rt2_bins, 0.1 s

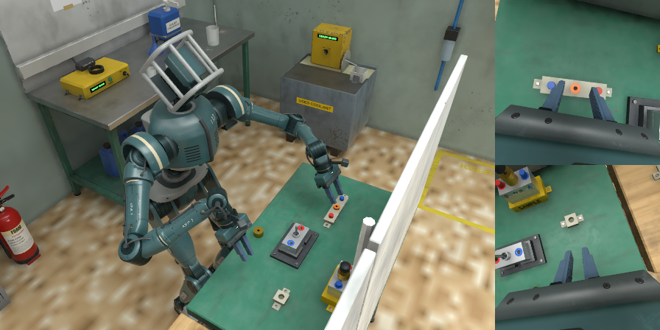R 504 -221 995, 50 1 -87, 2 -100 0, 18. L 567 249 925, 50 1 -87, 4 -100 1, 47. Base. Camera 1034 -831 2007, -50 59 -63, 78 63 -3

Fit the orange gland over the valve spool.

0 128 128 128 128 128 128 212 130 128 124 128 128 128 169 128 128 128
